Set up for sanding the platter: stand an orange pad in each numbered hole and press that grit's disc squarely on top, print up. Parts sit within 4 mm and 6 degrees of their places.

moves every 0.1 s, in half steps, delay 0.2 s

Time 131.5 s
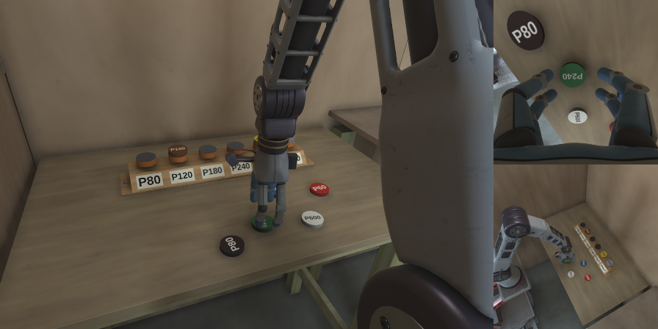C530 R520607387500600501490499600066t518459647i518541647m482541647r482459647e532462339

hold
hold
hold
R495514496t500502500i500498500m500498500r500502500
R493526493t500505500i500495500m500495500r500505500
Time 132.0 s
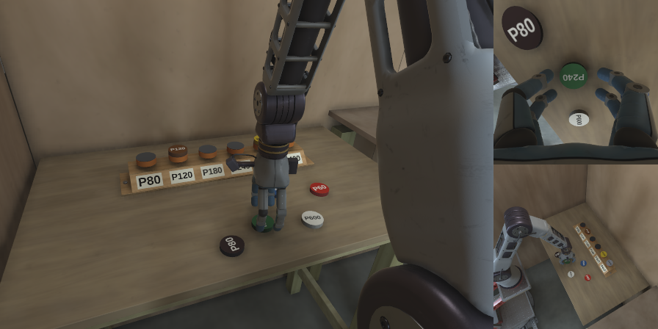C530 R521608387500600500490500600066t518459647i518541647m482541647r482459647e532463340

R495526493t500509500i500491500m500491500r500509500
R498516497t500510500i500489500m500489500r500511500
R500508500t500511500i500489500m500489500r500512500
R500504500t500511500i500489500m500488500r500511500
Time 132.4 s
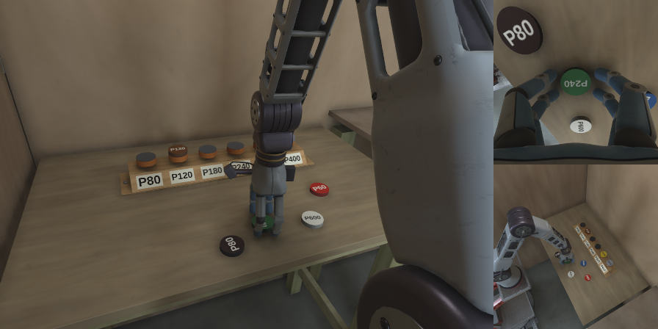C530 R520612386500600500490500600050t518468647i518533647m482533647r482467647e531465343

Rt500506500i500495500m500494500r500505500
Rt500501500m500498500r500501500
Rt500508497i500488496m500487496r500512496
R499500498t500516494i500477492m500476492r500523492
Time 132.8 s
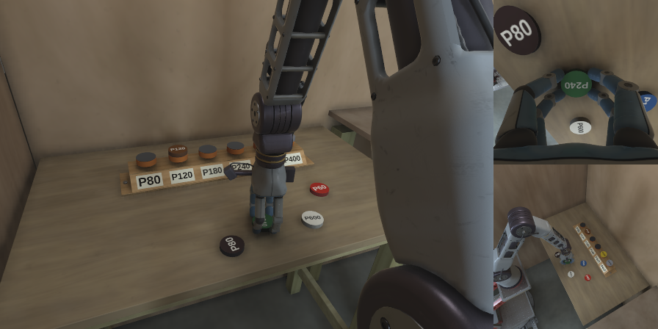C530 R520612386500600501490499600035t518475647i518526647m482527647r482474647e531465343

R500482500t500520492i500472489m500471489r500528489
R498458504500496500500t500518493i500475490
R495426521500482500500t499517494i500476491m500474490
R489408543498466501500t499516494i500477491m500475490r500525490
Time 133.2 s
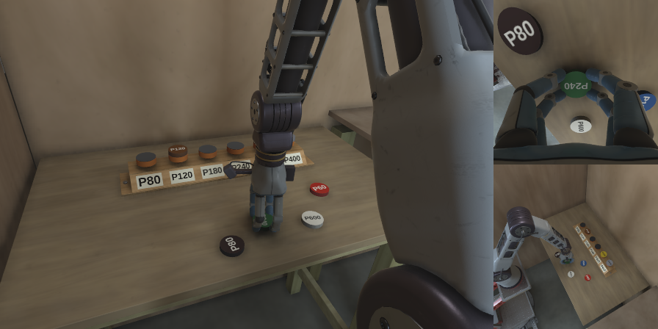C530 R520609386500600500489500599029t519478646i518523646m482525646r482476646e531463340

R481412567498446501500t499515495i500478492m500476491r500524491
R475432586500430500500
R473456597500420500500
R473474600500416500500i500479492m500477491r500523491
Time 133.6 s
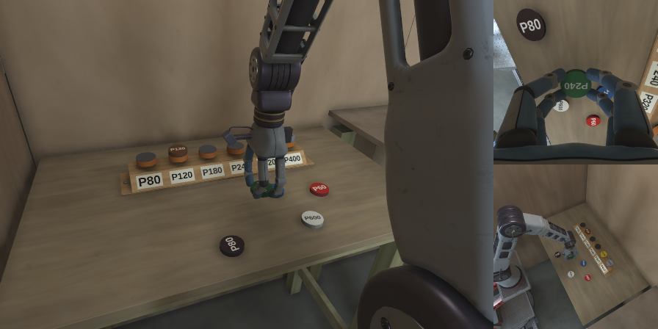C530 R516592398500600500456500590029t519478646i518523646m482525646r482476646e533460335

R473490603500416500500
R471496604501416502500
R471500604501416502500t499514495i500480493m500478492r500523492
R471500601502416499500
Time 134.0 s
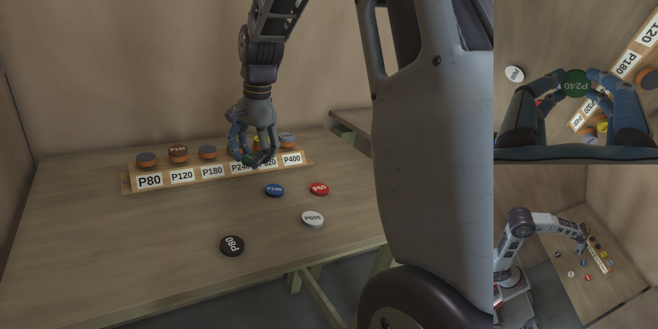C530 R511588419500600500414500550029t519478646i518523646m482525646r482476646e530468346

R472502599502416499500
R472504599501418502500
R474510592501424502500
R479516581503434500500
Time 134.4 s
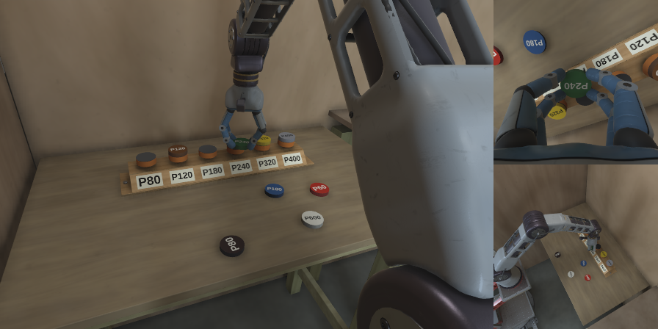C530 R505589439500600499400500494029t519478646i518523646m482525646r482476646e526480359

R485520552503458500500
R495522523500482500500
R498514504500496500500
R500508500
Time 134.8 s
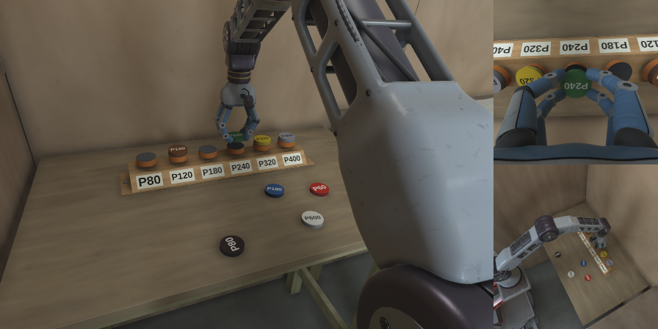C530 R502592451500600500407500462029t519478646i518523646m482525646r482476646e524491367

hold
hold
hold
R502506496500496500500
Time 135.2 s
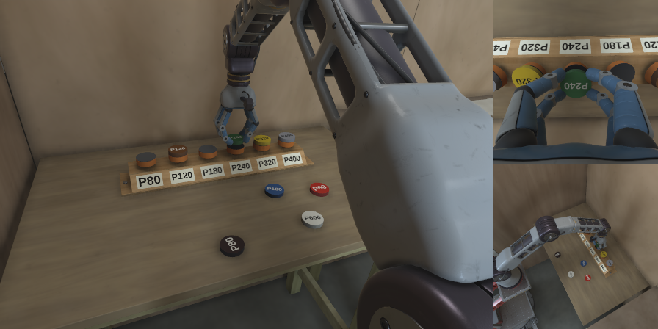C530 R502593451500600500407500462029t519478646i518523646m482525646r482476646e524491367

R504512495500492500500
R502516496
R502514499500496500500
R500514500
R500514500
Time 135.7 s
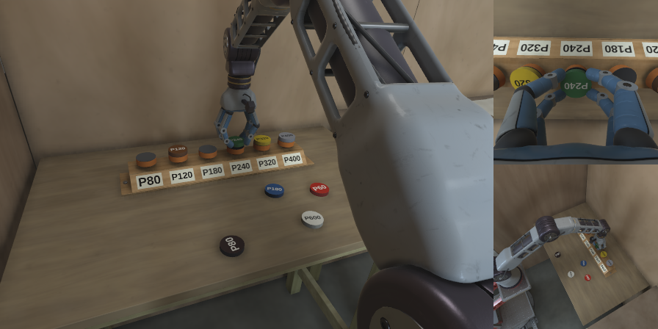C530 R502596450500600500409500459029t519478646i518523646m482525646r482476646e524492367

R500512500
Ri501480493m501478492r501523491
R500504500i501480493m501478492r501523491
R500496500i501480493m501477492r501523492
R500490500i501479493m501477492r501523492
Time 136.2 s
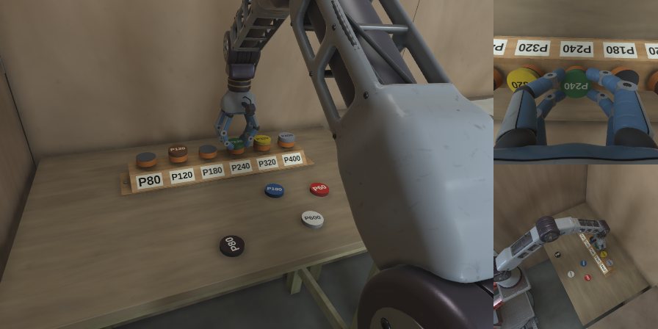C530 R502597450500600500409500458029t519478646i518523646m482525646r482476646e524492367

R500484500i501479492m501477491r501523491
R499488498i501479492m501477491r501523491
R500492500i502479493m501477492r501523491
Ri502479493m502477492r502523491
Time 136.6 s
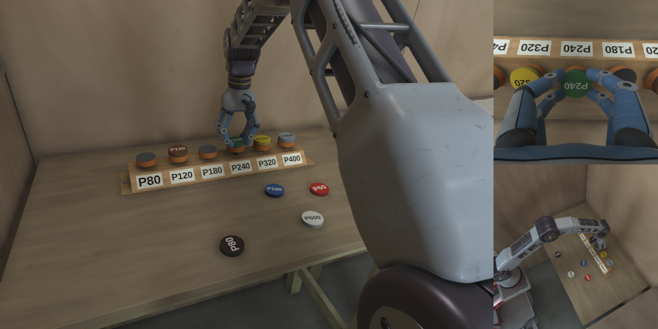C530 R502594450500600500409500458029t519478646i518523646m482525646r482476646e524491367

R500498500i502479493m502477492r502523491
Ri502479492m502477491r502523491
Ri502479492m502477491r502523491
R500502500t499510496i501484495m501483494r501518494
R500510500t500504499i500495499m500494499r500506499
R500520500t500499500i500501500m500500501r500499500
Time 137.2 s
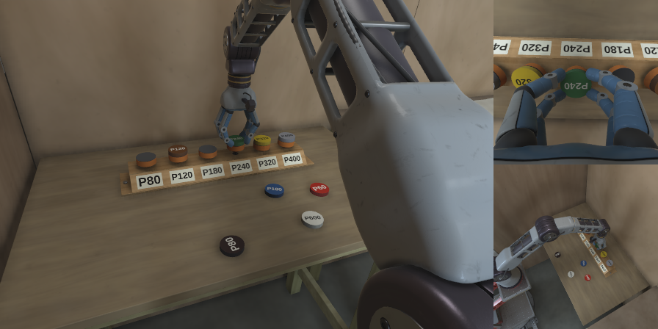C530 R502594450500600500409500458029t519478646i518523646m482525646r482476646e524491367

R500518500m500501500
R500510500t500499500
Ri500501500m500500499r500500499
Rt500497500i500502500m500502500r500498500
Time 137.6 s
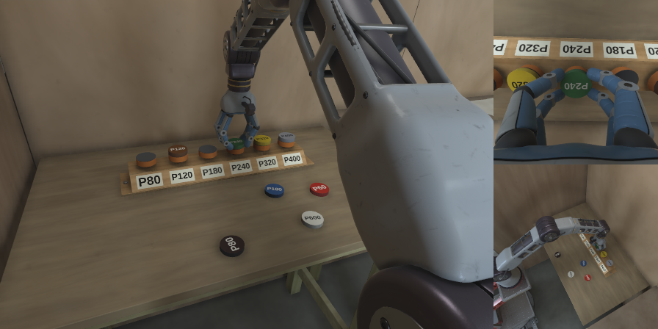C530 R502597450500600500409500458033t519476646i518525646m482527647r482474646e524492367

R500498500t500492500i500507500m500506500r500493500
R500494500t499487500i500512500m500511500r500488500
R500482500t499488500i500512500m500512500r500488500
R504472495500502500500t499491500i500510500m500509500r500491500
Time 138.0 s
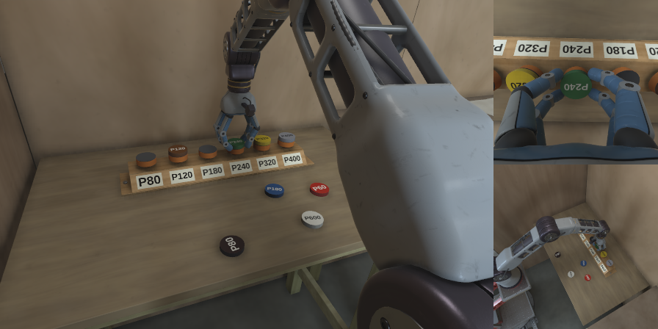C530 R502597450500600500409500458047t519468646i518531646m482532647r482468646e524492367

R525472470500514500500
R548482444500526500500
R566492426500534500500
R569502421500536500500
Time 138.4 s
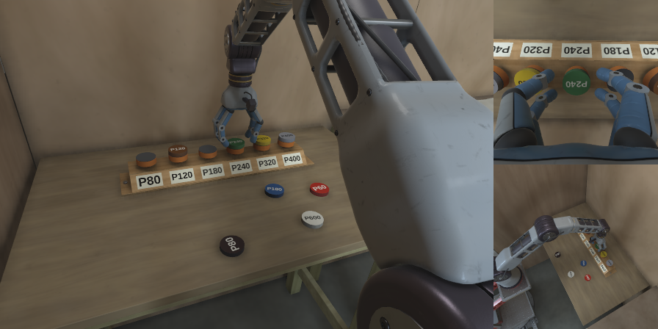C530 R506592446500600500407500464065t518460646i518540646m482541647r482459646e527485363

R571510420500536500500
R568522420500536500500
R564542428499534498500
R554556437499528498500
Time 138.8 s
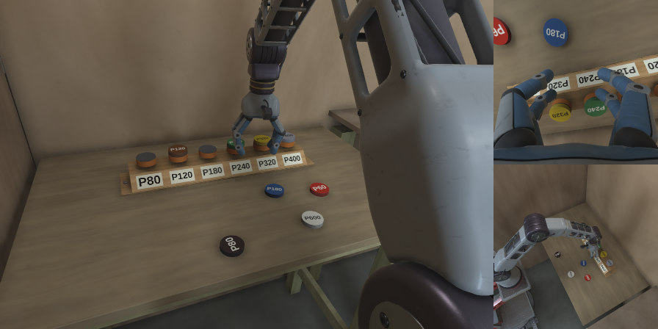C530 R519593430500600501401500488066t518460646i518541646m482541647r482459646e534473353

R535562460499518498500
R519554479500510500500
R505538494
R500518497
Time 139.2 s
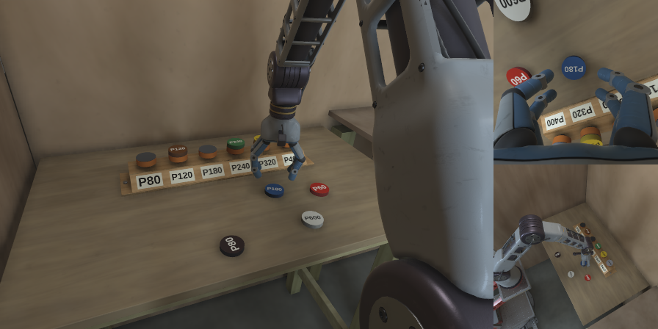C530 R529604419500600500400500505066t518460646i518541646m482541647r482459646e537473354

hold
R500504500
hold
hold
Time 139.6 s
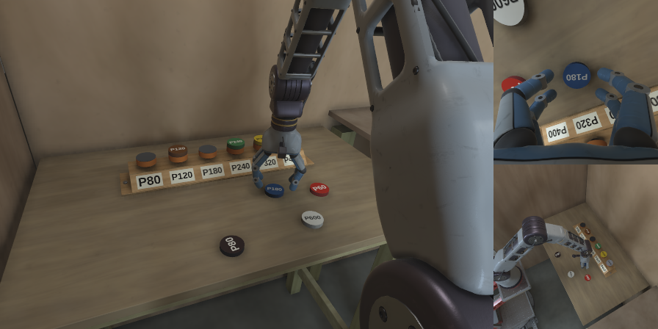C530 R529608419500600500400500506066t518460646i518541646m482541647r482459646e537474355

R498514497t500502500i500498500m500498500r500502500
R497526495t500505500i500495500m500495500r500505500
R497528495t500509500i500491500m500491500r500509500
R499518498t500510500i500489500m500489500r500511500
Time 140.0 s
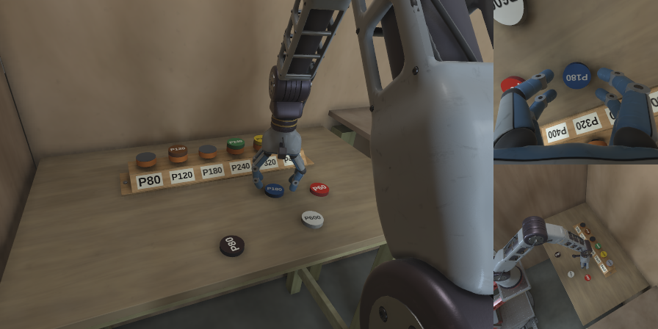C530 R529610418500600500400500506064t518460646i518540646m482540647r482460646e537476356

R500510500t500511500i500488500m500488500r500512500
Rt500511500i500488500m500488500r500511500
R500504500t500503499i500495499m500495499r500505499
Rt500510497i500485496m500484496r500515496
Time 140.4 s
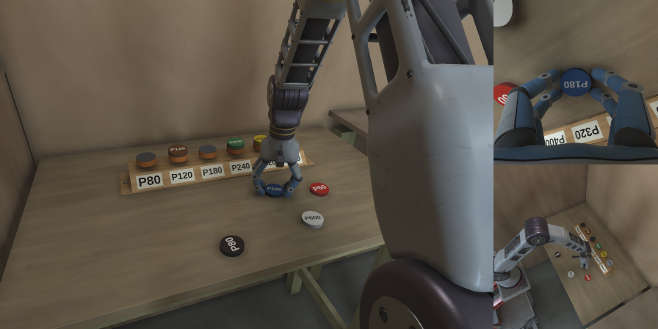C530 R529613418500600501400500506040t518473646i518528646m482529647r482472646e537477357

Rt500518493i500475490m500472489r500526490
R500500500t500522492i500470488m500468487r500532487
R500482500i500473489
R497456502t500519493m500469487
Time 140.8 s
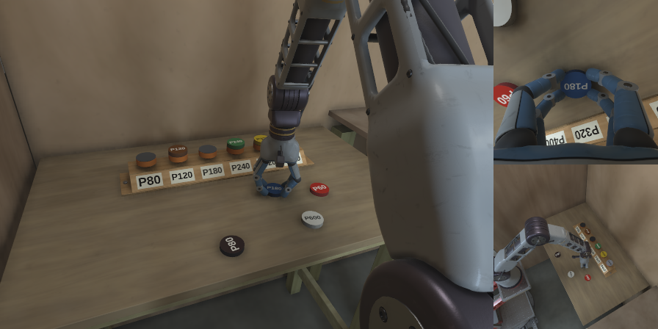C530 R529613418500600501400500506028t519478645i518522645m482525646r482475646e536477357

R484420509500496500500t499518493m500470488
R466400517500490500500t499517493i500474489r500529488
R439406531500484500500
R416428545498478501500i500475491m500471489r500528489
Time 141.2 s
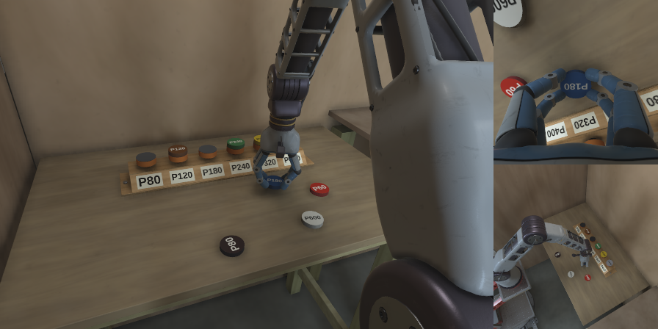C530 R526602419500600501400500504027t519479645i518522645m482525646r482476646e536471351

R401460553497474500500
R396480557500470500500
R391496558500470500500
R393500556501472502500t499516494i500476490m500472489
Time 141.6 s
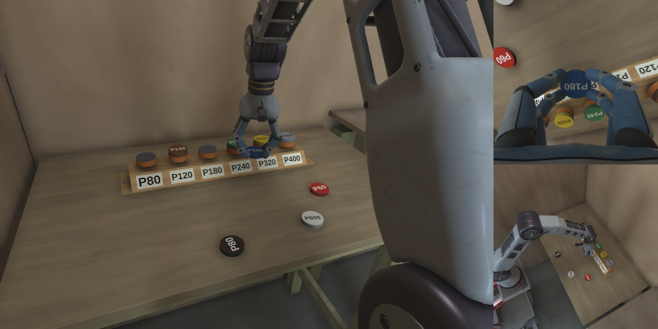C530 R509589429500600500401500489027t519479645i518522645m482525646r482476646e527474353

R397510556501474502500
R410516549501476502500
R443522531500484500500m500473489
R476522512t499515494
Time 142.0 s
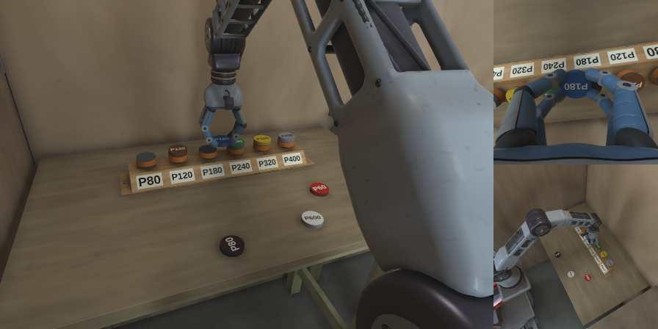C530 R488590440500600500405500469028t519479645i518522645m482525646r482476646e516486361

R495516503
R498510501501500502500
hold
hold
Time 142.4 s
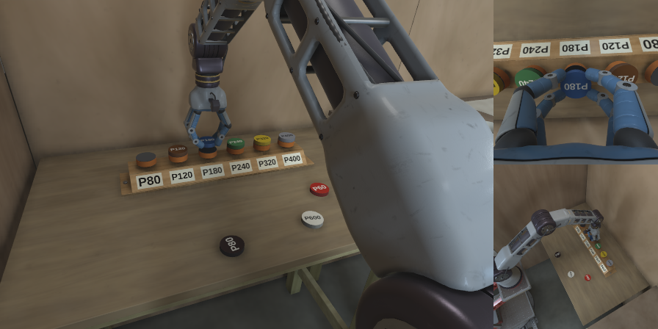C530 R483594443500600500406500465028t519479645i518522645m482525646r482476646e514490363

Rt500516494m501472489r501528489
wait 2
R502506499500496500500
R502510496
R502514496500496500500
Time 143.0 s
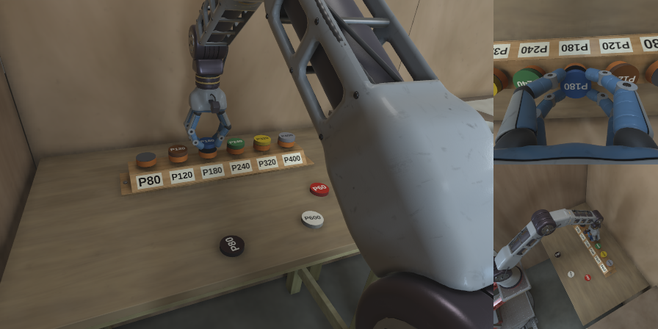C530 R483594443500600500407500464027t519479645i518522645m482525646r482476646e514490363

R502514499
R500516500
R500514500t499515494i501477491m501473489r501528489
R500510500
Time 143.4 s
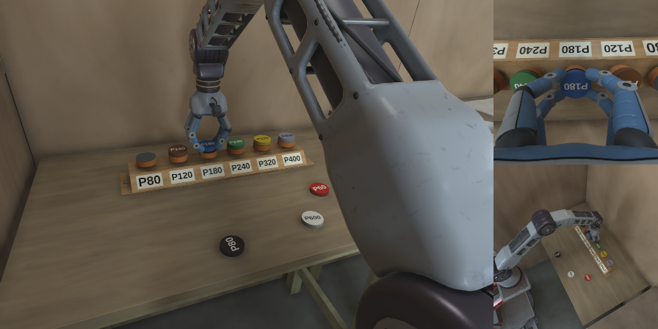C530 R483597442500600500407500462027t519479645i518522645m482525646r482476646e514490363

hold
R500502500t499516494i501476490m501472489r501529488
R500494500
R500488500i501476490m501472489r501529488
R500482500i501476490m501472489r501528488
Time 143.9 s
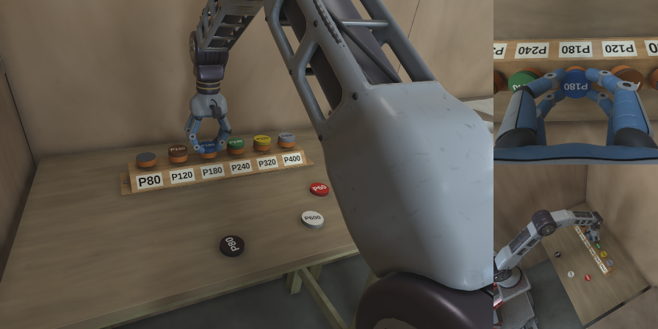C530 R483597442500600500407500462027t519479645i518522645m482525646r482476646e514490363

Ri501476490m501472489r501528489
R500494500i501476490m501472489r501528488
Ri501476490m501472489r501529488
Ri502476490m502472489r501529488
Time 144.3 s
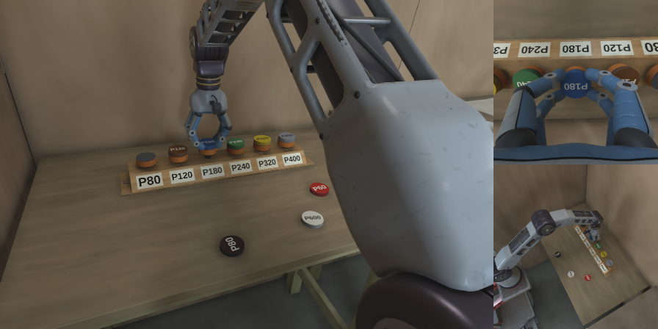C530 R483594442500600500407500462027t519479645i518522645m482525646r482475646e515489362

Ri502476490m502472489r502528488
Ri502476490m502472489r502528489
R500502500t499512496i501482494m501479493r501522493
R500510500t500504499i500494498m500492498r500508498
R500520500t500499500i500501500m500500501r500500501
R500518500m500501500r500499500
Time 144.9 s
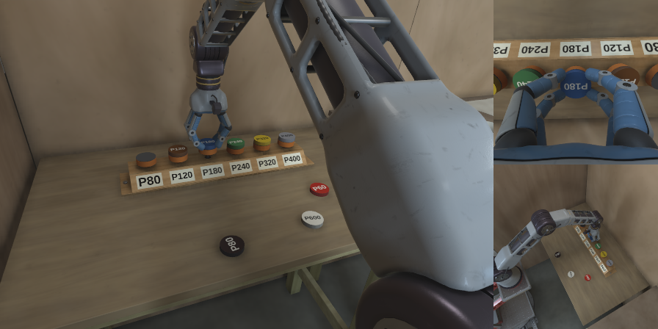C530 R483595442500600500407500462029t519478646i518522646m482525646r482475646e515490363

hold
Rt500499500i500501500m500500499r500500499
Rt500497500i500502500m500502500r500498500
Rt500492500i500508500m500507500r500493500
R500496500t499487500i500513500m500512500r500488500
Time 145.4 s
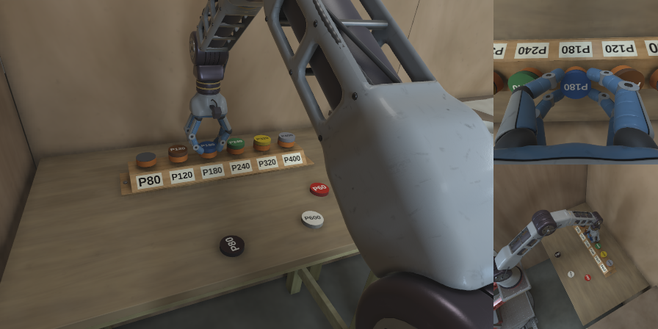C530 R483597442500600500407500462034t519475646i518525646m482528646r482472646e514491363

R500480497t499487501i500514501m500512500r500487500
R504466488500494500500t499490501
R514472454500478500500r500496500
R524486417500460500500t500498500
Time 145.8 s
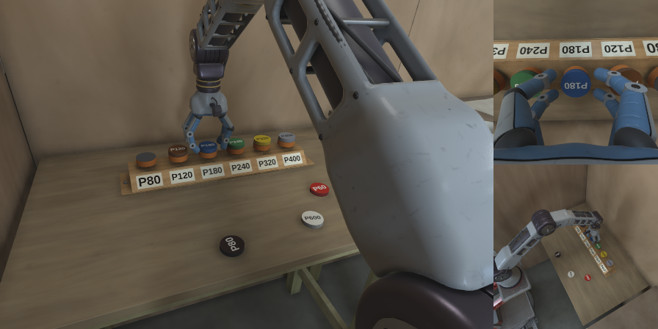C530 R484593441500600500408500461062t518461647i518539647m482540646r482460646e515488362

R531494392500450500500
R532498386500446500500
R534502382499444498500
R535502380499444498500
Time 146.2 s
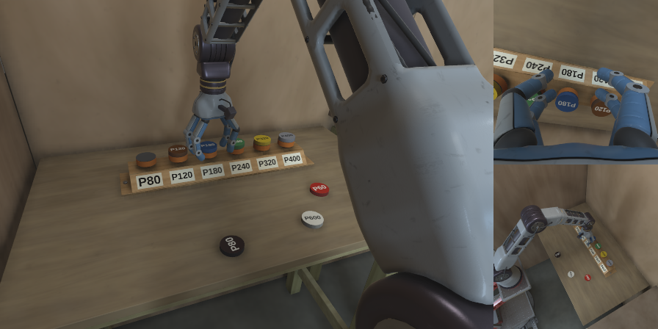C530 R489592422500600501425500434065t518459647i518540647m482541646r482459646e519474350

R536504378499444498500
R536508378500442500500
R534518378498442501500
R535526380497442500500
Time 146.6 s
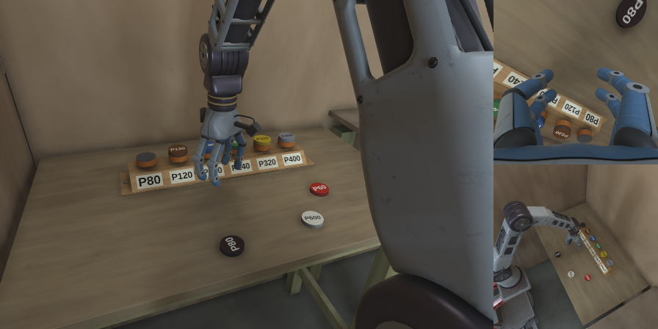C530 R496592397500600501457501410065t518459647i518540647m482541646r482459646e523462335

R532538386499446498500
R531546399499452498500
R522554428500466500500
R513554456500480500500
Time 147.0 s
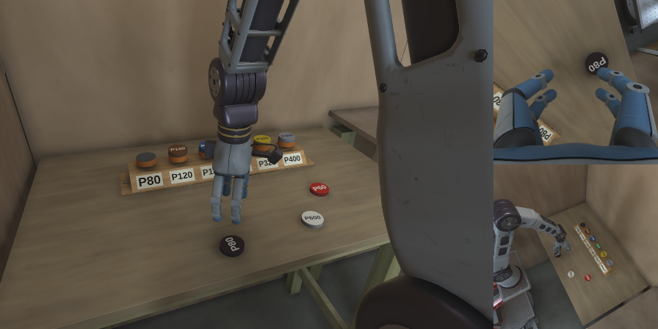C530 R503600374500600500494500400066t518459647i518540647m482541646r482459646e525457327

R504540482
R501520494
R500506500500500500500
R500502500
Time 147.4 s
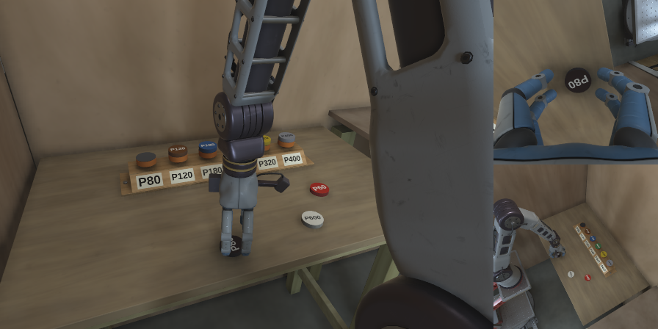C530 R504608368500600501503501400066t518459647i518540647m482541646r482459646e523459330

hold
hold
R492514496t500504500i500497500m500496500r500504500
R487526492t500507500i500493500m500493500r500507500
R488528494t500510500i500490500m500490500r500510500
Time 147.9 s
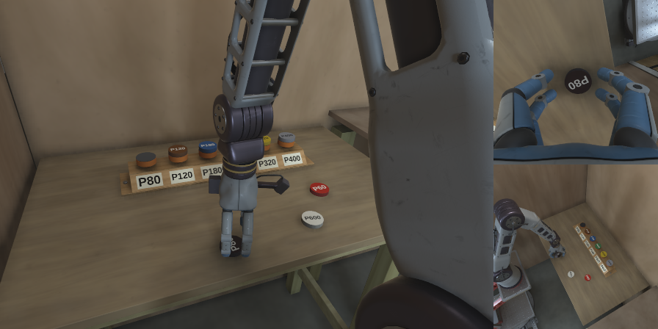C530 R504608368500600501503501400065t518459647i518540647m482541646r482459646e522460331

R495518496t500511500i500488500m500489500r500511500
Rt500511500i500488500m500488500r500512500
R500504500t500501500i500496500m500496500r500504500
Rt500506498i500488497m500491498r500509498
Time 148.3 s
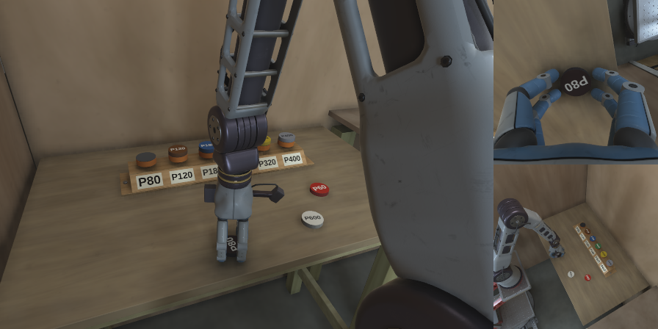C530 R503612367500600500503500400044t518471647i518531647m482530646r482470646e519462334

Rt500515495i500476493m500480494r500520494
Rt500524492i500466487m500469488r500531488
R500500500t500522492i500470488m500471488r500530488
R500482500
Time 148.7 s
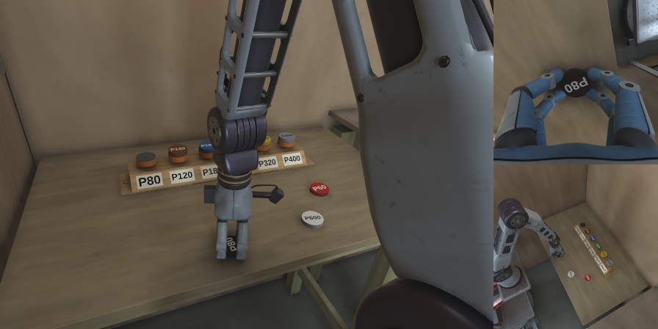C530 R503613367500600500503500400032t519476646i518524645m482523645r482476645e519462334

R498458504500502500500
R484428516500514500500
R466410534498528501500
R448414554498542501500
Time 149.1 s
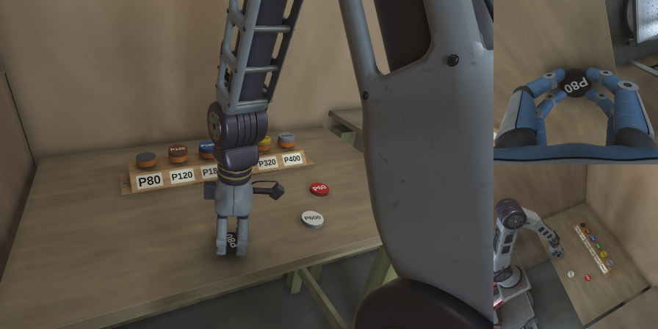C530 R502607368500600501502501400030t519477646i518523645m482522645r482477645e522458328

R434434569500554500500
R424456579499562498500
R420470581500564500500
R420486584500566500500
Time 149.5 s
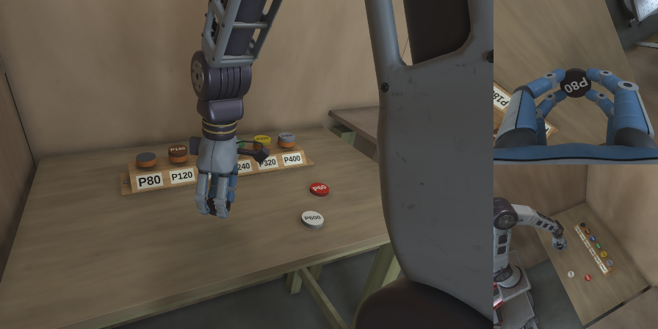C530 R491591379500600500470501405029t519478645i518523645m482522645r482477645e521457326

R420492584500566500500t499519493i500472489m500473489r500528488
R420498584500566500500
R421498583501566502500
R420502581501564502500t499518493i501473489m501474489r501527489
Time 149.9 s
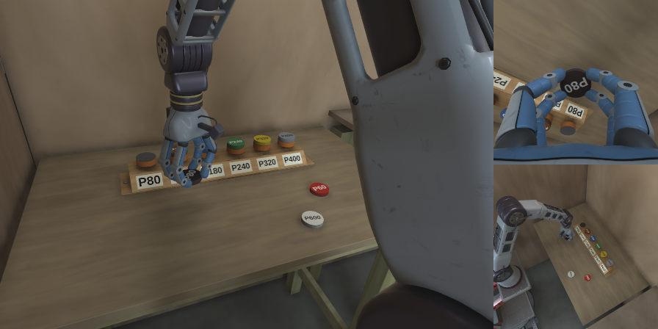C530 R473588399501600500427500432029t519478645i518523645m482522645r482477645e512466336

R424502579501564502500
R425502578501562502500t499517494i501474490m501475490r501526490
R428504575501560502500i501474490m501475490r501526490
R432510570500554500500i501474490m501475490r501526490
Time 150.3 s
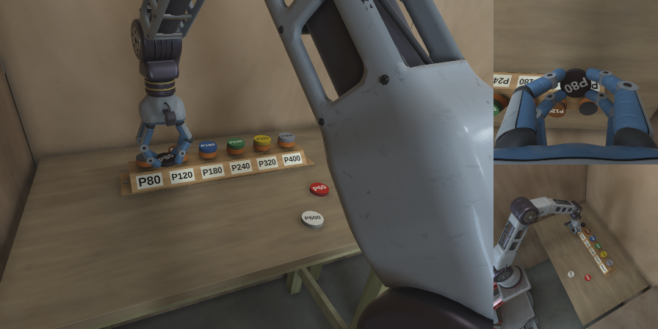C530 R459589413500600500406500466029t520478646i518523645m482523645r482477645e503478346

R441516559500548500500i501474490m501475490r501526490
R463520538501530502500i501475490m501476490r501525490
R486520518501514502500
R498514504t498517493i501475490m501476490r501525490
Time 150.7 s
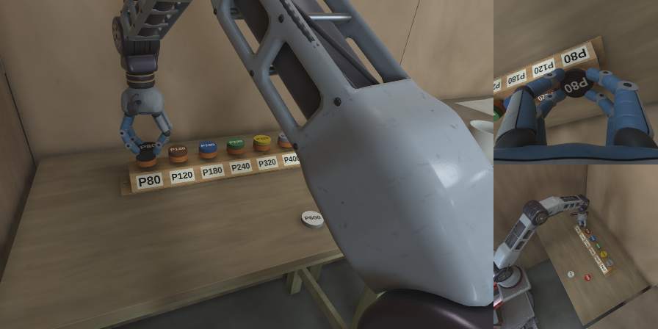C530 R446591426501600499400501502030t520477646i518523645m482522645r482477645e496493354

Ri501475490m501476491r501525490
R500502500i501475490m501476491r501525490
Ri501475490m501476490r501526489
Rt499518493i501474490m501474490r501527489
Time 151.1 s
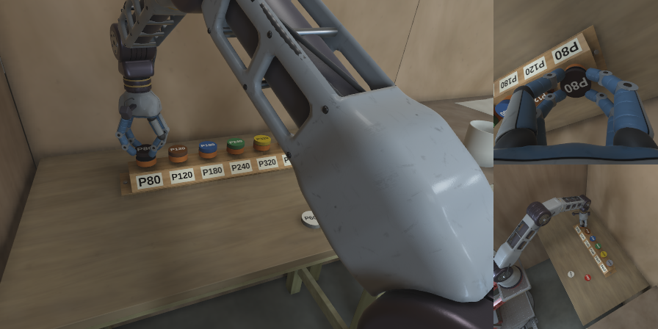C530 R445594427500600500400500505030t519477646i518523645m482523645r482477645e495494355

Ri501474490m501474490r501527489
Rt499519493i501473490m501474490r501527489
Ri501473489m501474489r501527489
Rt499518493i501473489m501474489r501527489
R498506501500496500500i502474490m502474490r501526490
R500512503500492500500i502474490m502475490r502526490
R500516503i502474490m502475490r502527489
R501514502i502474490m502475490r502527489
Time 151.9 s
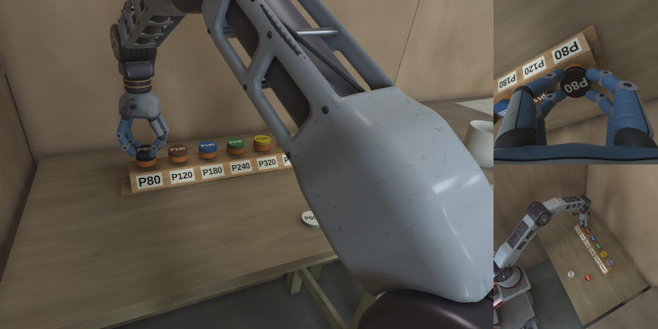C530 R445595427500600500400500502030t519477646i518523646m482523645r482477645e495495356

R500516500i502474490m502475490r502527489
R500514500i502474490m502475490r502527489
R499512498i502474490m502475490r502526489
R499510498i502473490m502474490r502527489
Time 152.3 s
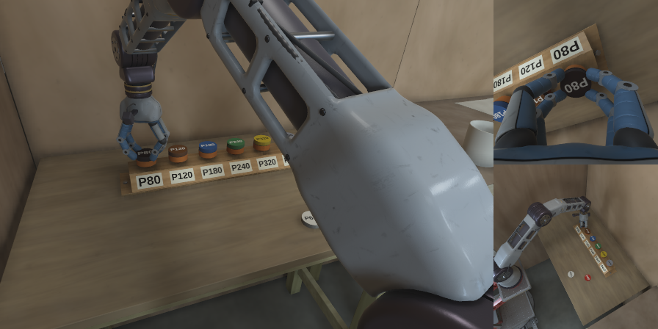C530 R445597428500600500400500501030t519477646i518523646m482523645r482477645e495496356

R502504499i502473490m502474490r502527489
R502496499i502473489m502474489r502527489
R500488500i502473489m502474489r502527489
R499484498i502473489m502474490r502527489
R500488500i502473489m502474490r502527489
R500494500i502473489m502474490r502527489
